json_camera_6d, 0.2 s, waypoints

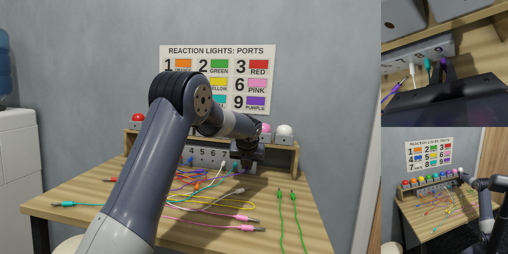R 205 140 909, 17 62 77, 96 9 -28, 13. Base. Camera 1175, 3 -98 -20
{"arm": {"position": [0.205, 0.140, 0.909], "rotation": [0.239, -0.781, 0.577, 0.956, 0.086, -0.279], "gripper": 0.013}, "base": [0.000, 0.000, 0.000]}

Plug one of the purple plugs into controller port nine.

{"arm": {"position": [0.209, 0.138, 0.923], "rotation": [0.237, -0.787, 0.570, 0.956, 0.086, -0.279], "gripper": 0.000}, "base": [0.000, 0.000, 0.000]}
